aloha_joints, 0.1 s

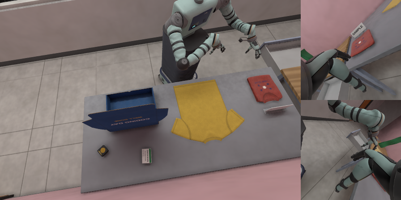R joints 72 38 -65 129 80 -80 54, 336 40 923, -1 0 -100, 31 95 0, 81, tips 13 -11 103, 18 89 104, 3 90 105. L joints 19 40 -7 123 47 -90 57, 511 281 890, 25 1 -97, -97 0 -25, 81, tips 13 10 103, 18 -89 104, 3 -90 105. Torso joints 226. Base. Camera 787 -831 1889, -37 17 -92, 53 84 -6
[0.331, 0.690, -0.115, 2.152, 0.816, -1.574, 0.999, 1.00, 0.013, 0.010, 0.103, 0.018, -0.089, 0.104, 0.003, -0.090, 0.105, 1.254, 0.669, -1.129, 2.251, 1.395, -1.394, 0.950, 1.00, 0.013, -0.011, 0.103, 0.018, 0.089, 0.104, 0.003, 0.090, 0.105, 0.226, 0.000, 0.000, 0.000]

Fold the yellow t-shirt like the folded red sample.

[0.349, 0.706, -0.085, 2.200, 0.858, -1.625, 1.029, 1.00, 0.013, 0.010, 0.103, 0.018, -0.089, 0.104, 0.003, -0.090, 0.105, 1.343, 0.697, -1.152, 2.286, 1.413, -1.377, 1.006, 1.00, 0.013, -0.010, 0.103, 0.018, 0.089, 0.104, 0.003, 0.090, 0.105, 0.205, 0.000, 0.000, 0.000]
